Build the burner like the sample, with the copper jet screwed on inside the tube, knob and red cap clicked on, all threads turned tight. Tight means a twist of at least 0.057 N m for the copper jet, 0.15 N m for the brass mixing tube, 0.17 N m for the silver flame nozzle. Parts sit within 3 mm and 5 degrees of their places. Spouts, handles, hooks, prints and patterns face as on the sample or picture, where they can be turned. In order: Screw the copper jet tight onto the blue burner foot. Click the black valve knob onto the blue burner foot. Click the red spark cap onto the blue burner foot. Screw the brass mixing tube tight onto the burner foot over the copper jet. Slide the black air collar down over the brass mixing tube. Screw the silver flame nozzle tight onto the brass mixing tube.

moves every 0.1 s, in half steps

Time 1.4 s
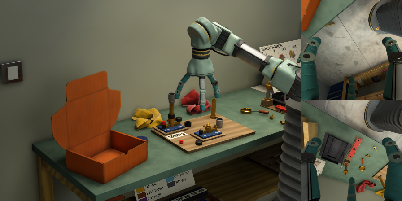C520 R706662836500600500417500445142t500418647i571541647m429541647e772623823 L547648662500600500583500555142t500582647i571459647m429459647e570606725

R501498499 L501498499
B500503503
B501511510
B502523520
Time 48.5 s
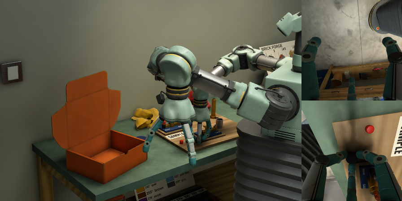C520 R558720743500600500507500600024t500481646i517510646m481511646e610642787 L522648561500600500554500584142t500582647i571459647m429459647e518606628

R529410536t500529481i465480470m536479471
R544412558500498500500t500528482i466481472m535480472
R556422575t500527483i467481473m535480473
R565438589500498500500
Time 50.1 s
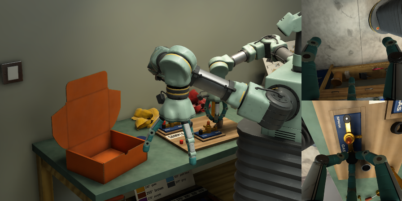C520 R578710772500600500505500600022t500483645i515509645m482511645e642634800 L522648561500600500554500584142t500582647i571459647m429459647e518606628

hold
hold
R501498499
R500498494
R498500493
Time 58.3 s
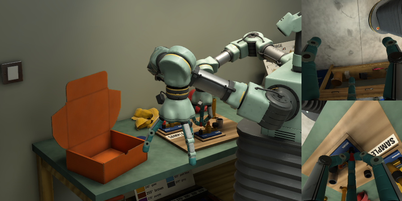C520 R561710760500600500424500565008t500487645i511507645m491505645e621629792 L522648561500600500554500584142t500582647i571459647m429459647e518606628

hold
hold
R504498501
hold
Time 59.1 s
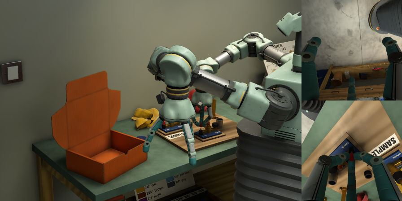C520 R561711761500600500424500565008t500487645i511507645m491505645e621630792 L522648561500600500554500584142t500582647i571459647m429459647e518606628

R503510500
R503512500
R503512500
R503510500
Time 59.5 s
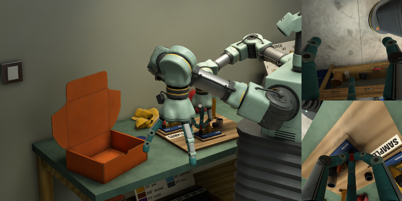C520 R561713761500600500424500565008t500487645i511507645m491505645e621632792 L522648561500600500554500584142t500582647i571459647m429459647e518606628

R503508500
R503506500
R503508500
R503510500
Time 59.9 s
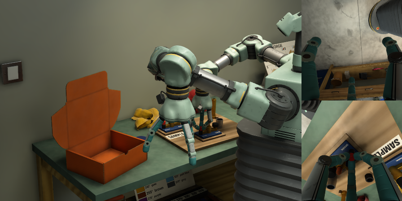C520 R561715761500600500424500565008t500487645i511507645m491505645e620633792 L522648561500600500554500584142t500582647i571459647m429459647e518606628

R503514500
R503518500
R503522500i473481478m526486480
R504522501
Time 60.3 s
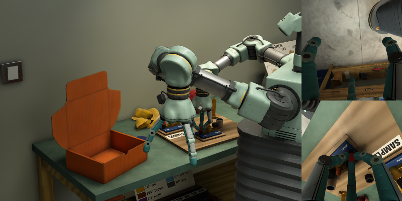C520 R561715761499600500424500565008t500487645i511506645m491505645e620633792 L523648561500600500554500584142t500582647i571459647m429459647e518607628

R501498501i472484478m527485478
hold
hold
hold
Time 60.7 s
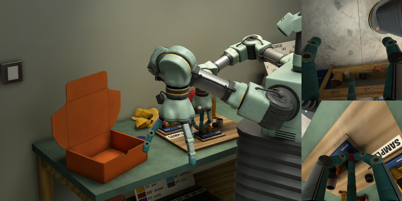C520 R561715761500600499424501565008t500487645i510507645m491505645e620633792 L522648561500600500554500584142t500582647i571459647m429459647e518607628

hold
hold
R503498500
hold
hold
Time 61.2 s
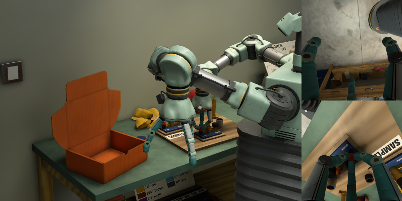C520 R561715761500600500424500565008t500487645i510507645m491505645e620633792 L522648561500600500554500584142t500582647i571459647m429459647e518606628

hold
hold
R503498500i473482478
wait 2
R503498500500498500500t500518489i477485483m523488483
R503500500t500507497i491494495m509495495
R503500500500496500500t500499500i501500500m499500500
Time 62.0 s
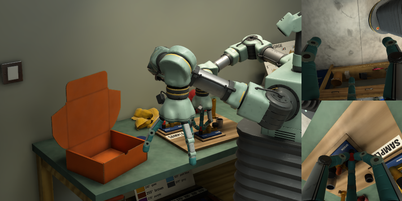C520 R561715761500600500424500564009t500486645i511507646m491505645e620633792 L522648561500600500554500584142t500582647i571459647m429459647e518606628

R504496501t500498500i501501500m499501500
R504476504500502500500t500497500i502501500m498501500
R506452511500508500500t500497500i503502500m497502500
R514430532500514500500t500492500i508504500m491505500
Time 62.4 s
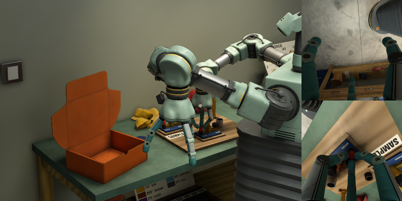C520 R561712762500600499424500565015t500483646i514509646m488506646e621631793 L522648561500600500554500584142t500582647i571459647m429459647e518606628

R524420559500516500500m491505500
R535424588500518500500t500495501m493504501
R542432609500520500500t500498501m496503501
R547446625500520500500
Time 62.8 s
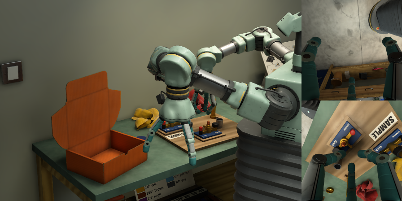C520 R566699775500600500431500573032t500476647i521512646m480511646e632624796 L522648561500600500554500584142t500582647i571459647m429459647e518606628

R549456632501520499500
R549464635501520499500
R550472636503520500500
R549482635501520501500
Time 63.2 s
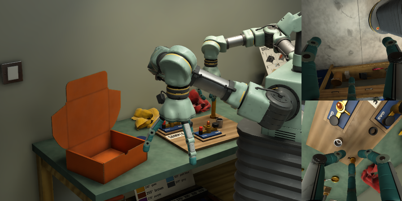C520 R575692799500600500441500581033t500476647i521512646m479512646e645622798 L522648562500600500554500584142t500582647i571459647m429459647e518606628

R549494626503518500500
R538508599501518499500
R526518566501518499500
R515524534500518500500
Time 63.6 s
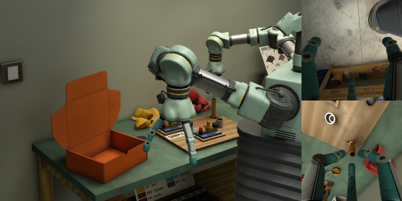C520 R582693818500600500451500587033t500476647i521512646m479512646e649624799 L523648562500600500554500584142t500582647i571459647m429459647e518606628

R507522513501514501500
hold
R500504497
hold
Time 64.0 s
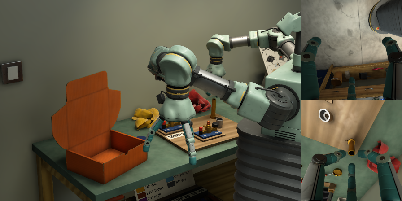C520 R582696820500600500456500590033t500476647i521512646m479512646e650625800 L523648562500600500554500584142t500582647i571459647m429459647e518606628

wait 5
R503496497
hold
hold
hold
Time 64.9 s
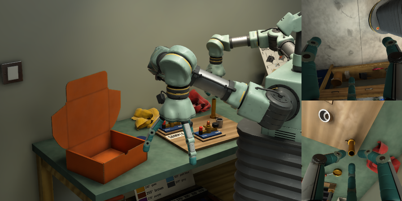C520 R582696820500600500456500590033t500476647i521512646m479512646e650625800 L523648562500600500554500584142t500582647i571459647m429459647e518606628

R503522497
R503548497499502499500
R503574497
R501580499
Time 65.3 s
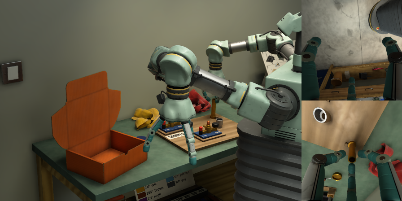C520 R582705820501600500457501590033t500476647i521512646m479512646e649629800 L523648562500600500554500584142t500582647i571459647m429459647e518606628

R501576499
R501568499
R501550499
R503534500
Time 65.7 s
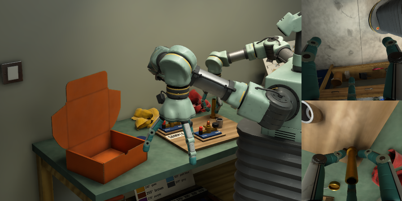C520 R582717820501600499457501590033t500476647i521512646m479512646e647636801 L522648562500600500554500584142t500582647i571459647m429459647e518606628

R503516500
hold
hold
hold
R503496497500498500500t500505500i497498500m503498500
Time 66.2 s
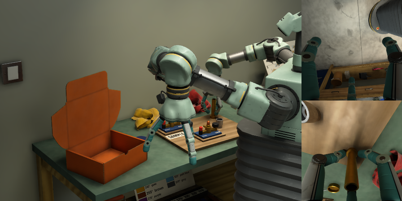C520 R582719820500600500457501590033t500476647i521512646m479512646e647637801 L523648562500600500554500584142t500582647i571459647m429459647e518606628

Rm504498500
R501496499500496500500t500505500i496498500m504498500
Rt500505500i496498500m504498500
R501496499501496501500t500505500i496498500m504498500
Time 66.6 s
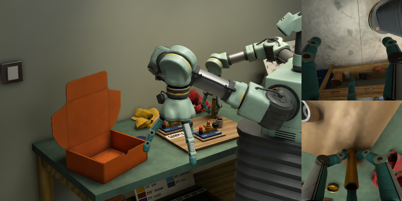C520 R582718820501600499455501589021t500483647i517510646m483510647e647637801 L523648562500600500554500584142t500582647i571459647m429459647e518606628

Rt500505500i496498500m504497500
R501498499500496500500t500501500i496498500m504497500
R501498499i496497500m500500499
R501498499500496500500t500506497i495497497m506496496
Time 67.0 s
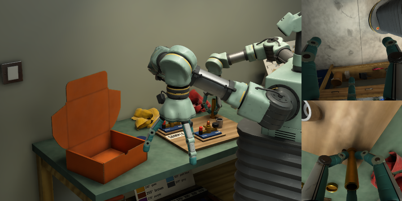C520 R582718820500600500453501588018t500484647i514508647m484509647e647637801 L523648562500600500554500584142t500582647i571459647m429459647e518606628

R503494497500496500500t500512495i490494494m512493493
R503474497500488500500m513493494
R500452492500478500500
R493436461501466501500
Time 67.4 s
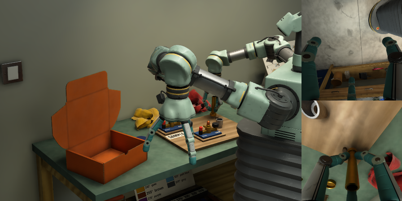C520 R582714819500600500446501584015t500486647i514508646m486509646e647635801 L522648562500600500554500584142t500582647i571459647m429459647e518606628

R485436425501456501500t500509496m512492494
R477440387500452500500t500510495i488493493m513491492
R471444368500450500500t500511494i487492492m515490491
R468448354500450500500t500513493i485491491m517490490
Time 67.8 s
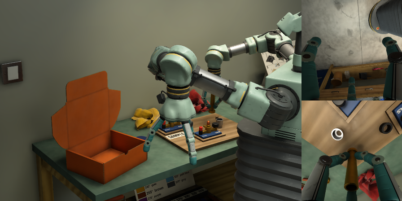C520 R578704800500600501424500564015t500486646i513508646m486508646e647628800 L523648562500600500554500584142t500582647i571459647m429459647e518606628

R468452351500450500500
R469460349499452499500
R471466356499452499500m516490491e431466476
R477480385499452499500
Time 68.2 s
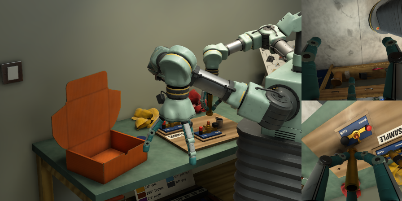C520 R572697774500600501408500538015t500486646i513508646m486509646e638622797 L522648561500600500554500584142t500582647i571459647m429459647e518606628

R484492418499452501500
R495502456499458501500
R499504480499466501500
R503502497500478500500
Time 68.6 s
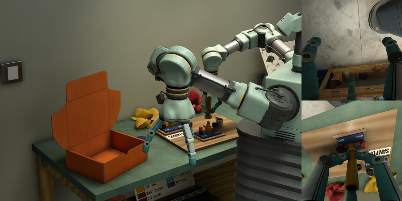C520 R570698765500600501401500514015t500486646i513508646m486509646e632620795 L522648561500600500554500584142t500582647i571459647m429459647e518606628

hold
hold
hold
R504498501500498500500
R506498503500496500500
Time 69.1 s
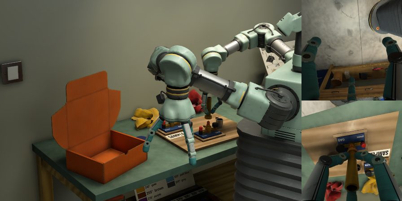C520 R570698766500600501401500511015t500486646i513508646m486509646e632620795 L522648561500600500554500584142t500582647i571459647m429459647e518606628

R506502503499494501500
R504508501499492501500
R504512501500492500500
R503514500500492500500
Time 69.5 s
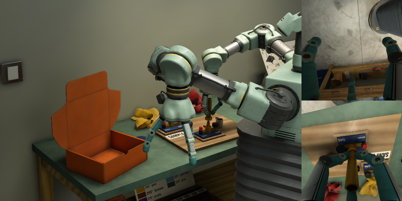C520 R570700766500600500400500506015t500486646i513508646m486509646e632621795 L522648561500600500554500584142t500582647i571459647m429459647e518606628

R503518500
R501524499
R503528500
R503528500
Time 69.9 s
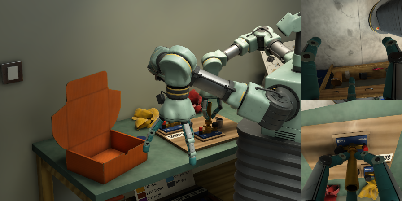C520 R570705766500600500400500505015t500486646i513508646m486508646e631624795 L522648561500600500554500584142t500582647i571459647m429459647e518606628

R503520500
R501510499500502500500
R501502499500512500500
R503500500500528500500
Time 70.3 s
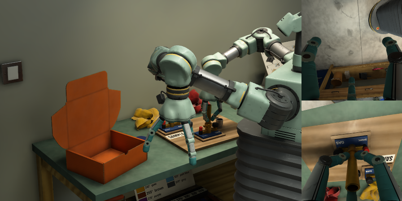C520 R570707766500600500400500509014t500486646i513508646m486509646e631625796 L522648561500600500554500584142t500582647i571459647m429459647e518606628

R503500500500568500500
R501500499500606500500
R501500499500634500500
R501500499500642500500i484495491
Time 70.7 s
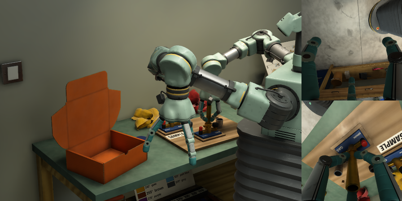C520 R570707766500600500425500566014t500487646i514506646m487510646e631628796 L522648561500600500554500584142t500582647i571459647m429459647e518606628

R501500499500644500500
R501500499499644499500
R501500499499644499500
R501500499500644500500t500511494i483495491m515488490
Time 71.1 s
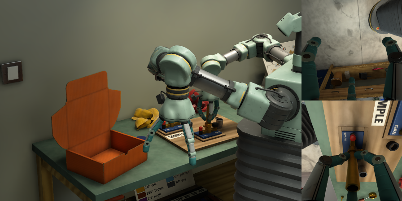C520 R570707766501600499504501600014t500487646i514507646m487510646e631632797 L522648561500600500554500584142t500582647i571459647m429459647e518606628

R503500500500644500500
R503500500500644500500
R501500501499644499500
R503500500499644499500i482496491m514488491
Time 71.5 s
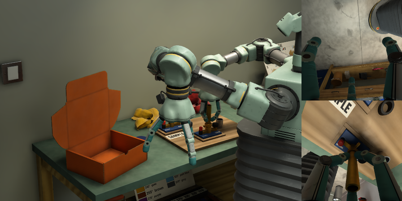C520 R569707766500600499580500560014t500487646i514507645m487509646e632637797 L522648561500600500554500584142t500582647i571459647m429459647e518606628

R503500500500644500500
R503500500501644499500
R503500500501644499500
R503500500499644499500
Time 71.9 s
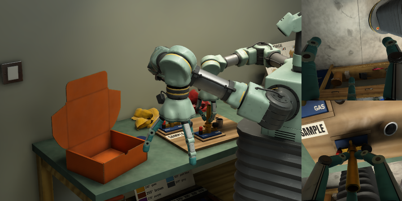C520 R569707766500600499597500476014t500487646i514507645m486509646e633642798 L522648561500600500554500584142t500582647i571459647m429459647e518606628

R504500498500644500500
R504500498500644500500
R504500498500644500500
R504500498499644499500
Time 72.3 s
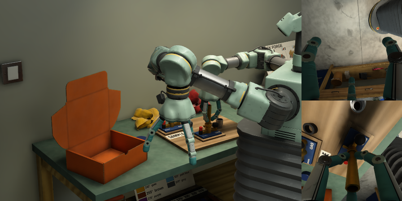C520 R570707767499600499543500410014t500486646i514507645m486508646e634648798 L522648562500600500554500584142t500582647i571459647m429459647e518606628

R504500498499644499500
R504500498499644499500
R503500497500644500500i482497492
R503500497500644500500
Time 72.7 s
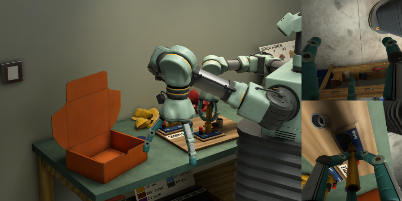C520 R570707767499600499467499406014t500486646i514508645m486508646e634654798 L522648561500600500554500584142t500582647i571459647m429459647e518606628

R503500497501644499500
R503500497500644500500
R503500497500644500500t500511495i484493491m517491491
R501500499500634500500
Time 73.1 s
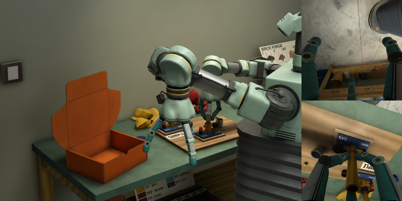C520 R570707766499600500403499476015t500487646i512510645m485507646e633660796 L522648561500600500554500584142t500582647i571459647m429459647e518607628

R501500499499594499500i486492492m517492491
R503500500500548500500
hold
R503500500
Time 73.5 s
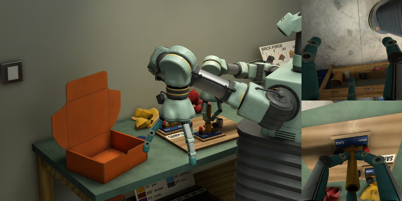C520 R570707766500600500400500508015t500487646i512510645m485508646e633663795 L522648561500600500554500584142t500582647i571459647m429459647e518607628

hold
R503498500500500500500i485492492m518492491
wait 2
Rt499511495i485491492
Rt499510496i488492493m515493492
R503500500500494500500t500504498i495497497m507497497
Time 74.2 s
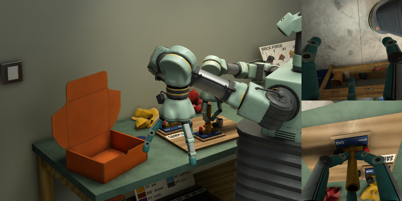C520 R570707766500600501400500508015t500487646i513509646m485508646e633663795 L522648561500600500554500584142t500582647i571459647m429459647e518606628

R501502501499484499500t500499500i500501500m499500500
R501502501499448499500t500498500i501501500m499501500
R501502501499404499500t500497500i503501500m498502500
R501498501500370500500t500497500i503501500m497502500
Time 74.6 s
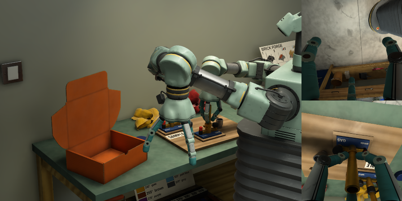C520 R570708766501600500405501470020t500484646i515511646m483510646e633661796 L522648561500600500554500584142t500582647i571459647m429459647e518606628

R500496500499358501500i503501500
R500496500499356501500t500497500i501500500m499500500
R501496499499354501500t500497500i501499500
R503496500500354500500i501499501
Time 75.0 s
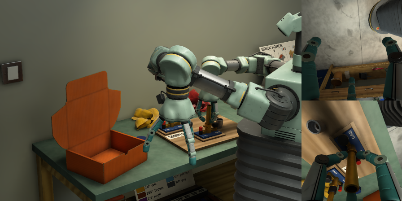C520 R570707766500600500463500407025t500480646i517511646m481510646e633654797 L522648561500600500554500584142t500582647i571459647m429459647e518606628

R503496500500354500500t500498500i502499501m500501500
R501498501500356500500
R501498501499356501500
R503498500499354501500
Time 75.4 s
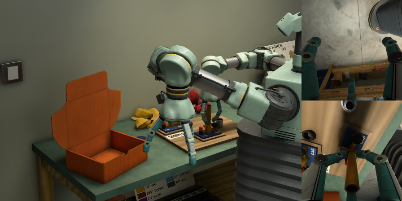C520 R570707766500600500549499413027t500479647i518510647m481511647e633648798 L522648561500600500554500584142t500582647i571459647m429459647e518606628

R503498500499354501500
R501498499500354500500
R501496499500356500500
R501496499500354500500
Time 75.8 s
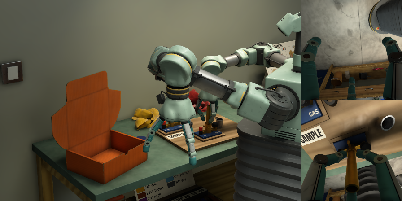C520 R570707766501600500599499484027t500479647i518510647m481511647e632642798 L522648561500600500554500584142t500582647i571459647m429459647e518606628

R503496500499354501500
R503498500499354501500
R503498500499356501500
R503498500499356501500
